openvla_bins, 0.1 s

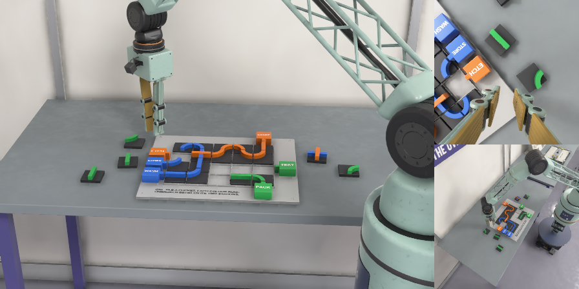R -188 -58 1994, 2 90 44, -63 -33 70, 31. Base. Camera 926, 0 -89 -45

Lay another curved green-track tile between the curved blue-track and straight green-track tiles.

112 126 134 128 129 128 44 128 128 128
